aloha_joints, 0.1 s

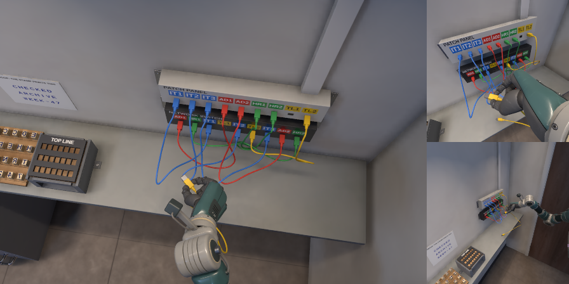R joints 30 37 -14 125 28 -88 87, 570 -166 1140, 43 55 -72, 77 -64 -2, 3, tips 16 33 124, 16 58 126, 7 45 65, -10 43 58, -21 41 52. Torso joints 789. Base. Camera 308 -257 2076, 38 6 -93, 15 -99 0
[0.518, 0.644, -0.246, 2.186, 0.488, -1.529, 1.521, 0.03, 0.016, 0.033, 0.124, 0.016, 0.058, 0.126, 0.007, 0.045, 0.065, -0.010, 0.043, 0.058, -0.021, 0.041, 0.052, 0.789, 0.000, 0.000, 0.000]

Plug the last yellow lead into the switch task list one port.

[0.508, 0.606, -0.284, 2.190, 0.316, -1.610, 1.639, 0.00, 0.016, 0.041, 0.122, 0.017, 0.050, 0.123, 0.007, 0.045, 0.065, -0.010, 0.043, 0.058, -0.021, 0.041, 0.052, 0.789, 0.000, 0.000, 0.000]
